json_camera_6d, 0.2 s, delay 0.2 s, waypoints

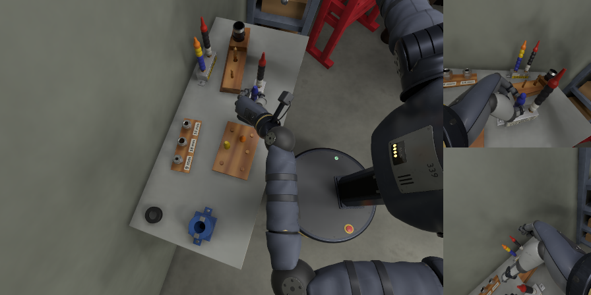R 119 -378 534, -76 53 39, -39 -84 37, 96, tips 15 -12 123, 21 106 124, 4 106 125, -13 107 122, -28 104 102. L 100 -170 722, 28 -58 77, 95 29 -13, 10, tips 14 -29 124, 16 -62 126, 7 -45 63, -10 -43 56, -22 -41 51. Camera 763, -8 -27 -96
{"right": {"position": [0.119, -0.378, 0.534], "rotation": [-0.525, -0.130, -0.841, -0.391, -0.841, 0.374], "gripper": 0.096, "thumb": [0.015, -0.012, 0.123], "index": [0.021, 0.106, 0.124], "middle": [0.004, 0.106, 0.125], "ring": [-0.013, 0.107, 0.122], "little": [-0.028, 0.104, 0.102]}, "left": {"position": [0.100, -0.170, 0.722], "rotation": [0.147, -0.762, -0.631, 0.949, 0.289, -0.128], "gripper": 0.010, "thumb": [0.014, -0.029, 0.124], "index": [0.016, -0.062, 0.126], "middle": [0.007, -0.045, 0.063], "ring": [-0.010, -0.043, 0.056], "little": [-0.022, -0.041, 0.051]}}

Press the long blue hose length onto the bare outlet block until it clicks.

{"right": {"position": [0.119, -0.378, 0.534], "rotation": [-0.525, -0.129, -0.841, -0.391, -0.841, 0.373], "gripper": 0.096, "thumb": [0.015, -0.012, 0.123], "index": [0.021, 0.106, 0.124], "middle": [0.004, 0.106, 0.125], "ring": [-0.013, 0.107, 0.122], "little": [-0.028, 0.104, 0.102]}, "left": {"position": [0.091, -0.149, 0.704], "rotation": [0.141, -0.766, -0.627, 0.952, 0.280, -0.128], "gripper": 0.038, "thumb": [0.015, -0.011, 0.124], "index": [0.014, -0.083, 0.124], "middle": [0.007, -0.044, 0.070], "ring": [-0.010, -0.041, 0.064], "little": [-0.021, -0.039, 0.058]}}
